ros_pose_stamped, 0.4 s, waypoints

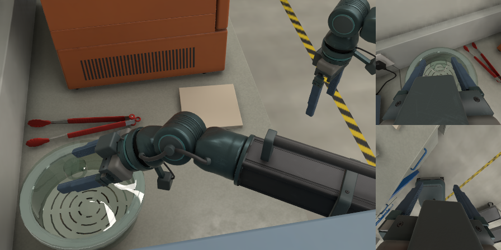R 531 -152 954, 0 0 -100, -14 -99 0, 80. L 801 367 1060, 75 36 -55, 43 -90 1, 66. Camera 377 602 1696, 38 -53 -76, -82 -58 -1
right_pose: {position: {x: 0.5307, y: -0.1522, z: 0.9538}, orientation: {x: -0.998, y: 0.070, z: 0.000, w: 0.000}}
right_gripper: {position: 0.0800}
left_pose: {position: {x: 0.8005, y: 0.3668, z: 1.0602}, orientation: {x: -0.858, y: -0.198, z: -0.462, w: 0.103}}
left_gripper: {position: 0.0662}

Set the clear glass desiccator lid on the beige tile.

right_pose: {position: {x: 0.5307, y: -0.1522, z: 0.9537}, orientation: {x: -0.998, y: 0.070, z: 0.000, w: 0.000}}
left_pose: {position: {x: 0.8008, y: 0.3669, z: 1.0603}, orientation: {x: -0.858, y: -0.198, z: -0.462, w: 0.103}}
left_gripper: {position: 0.0236}
